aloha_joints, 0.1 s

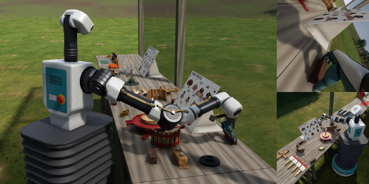R joints 36 54 59 73 -72 -74, 513 -620 32, 20 -24 -95, 75 66 0, 89, tips 15 -10 124, 21 94 126, 4 94 125, -12 89 122, -28 91 109. Torso joints 293. Base. Camera -929 -1054 684, 79 55 -28, 57 -82 -1
[0.634, 0.950, 1.036, 1.269, -1.263, -1.293, 0.93, 0.015, -0.010, 0.124, 0.021, 0.094, 0.126, 0.004, 0.094, 0.125, -0.012, 0.089, 0.122, -0.028, 0.091, 0.109, 0.293, 0.000, 0.000, 0.000]

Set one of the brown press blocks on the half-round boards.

[0.641, 0.955, 1.044, 1.268, -1.273, -1.284, 0.76, 0.015, 0.005, 0.128, 0.021, 0.084, 0.126, 0.004, 0.088, 0.125, -0.012, 0.089, 0.122, -0.028, 0.090, 0.109, 0.293, 0.000, 0.000, 0.000]
